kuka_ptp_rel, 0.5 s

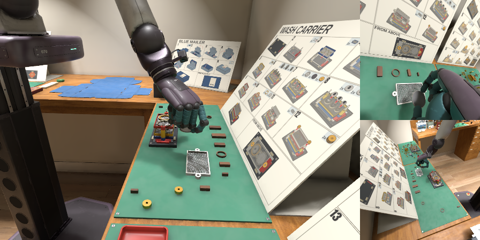R joints 6 53 -1 101 47 -14 -31, 600 -95 958, 0 -1 -100, 90 -44 1, 17, tips 17 24 107, 17 69 108, 6 44 64, -10 42 57, -22 42 52. Torso joints 854. Base. Camera 690 -547 1186, -21 89 -39, 97 24 3

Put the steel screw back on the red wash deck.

PTP_REL {A1 3.66, A2 -1.98, A3 9.94, A4 12.79, A5 -10.09, A6 -11.06, A7 4.52}
GRIP(1.9)
SET_torso({t1 1.5})
